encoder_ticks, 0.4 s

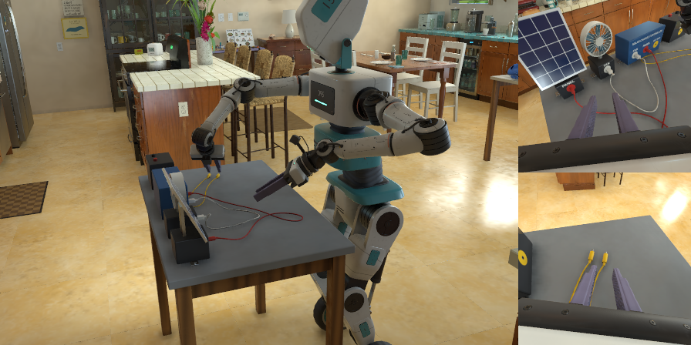R joints 92 10 -124 58 -86 104 158, 502 -277 65, -28 -64 -72, -92 40 0, 33. L joints 62 88 -82 136 36 -29 -133, 470 245 144, 73 -38 -57, -47 -88 0, 33. Torso joints 374. Base. Camera 897 1615 736, -28 -90 -34, -95 31 -3
3097,2164,639,2704,1069,3232,3840,33,2755,3050,1110,3590,2457,1719,540,33,374,0,0,2048

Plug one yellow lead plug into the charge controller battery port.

3073,2159,633,2664,1072,3233,3834,33,2755,3050,1110,3589,2457,1720,540,33,374,0,0,2048
